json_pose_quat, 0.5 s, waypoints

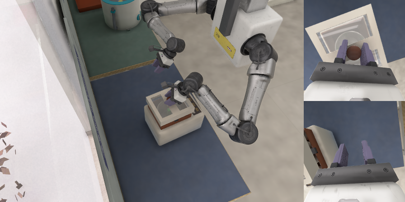R 477 -27 251, 58 -6 -81, -10 -99 0, 38. L 505 207 267, 53 -25 -81, -42 -91 0, 34. Base. Camera 802 813 1206, -19 -55 -82, -94 35 -2
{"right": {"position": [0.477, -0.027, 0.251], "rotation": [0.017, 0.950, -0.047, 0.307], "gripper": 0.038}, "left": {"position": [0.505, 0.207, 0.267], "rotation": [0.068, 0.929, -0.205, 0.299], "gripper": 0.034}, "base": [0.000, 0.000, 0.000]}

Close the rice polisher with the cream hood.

{"left": {"position": [0.505, 0.206, 0.255], "rotation": [0.066, 0.928, -0.206, 0.303], "gripper": 0.000}}
